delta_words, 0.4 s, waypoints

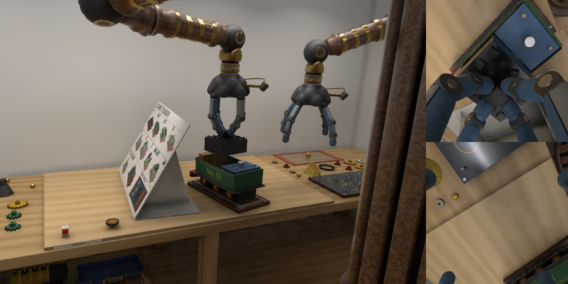R 344 281 1255, 0 100 0, -80 0 -61, 195, tips 0 -107 179, 107 0 179, 0 107 179, -107 0 179. L 55 253 1144, 0 100 -1, 61 -1 -79, 20, tips 0 20 178, 20 1 179, 0 -20 179, -20 1 179. Base. Camera 479, 1 25 97, 100 -5 0

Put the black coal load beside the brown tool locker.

R right 0 close 1t500500500i500500500m500500500r500500500 L left 1 down 34 near 1 tipaway 1 close 15t500489494i482500490m500518490r518500490 B500500500
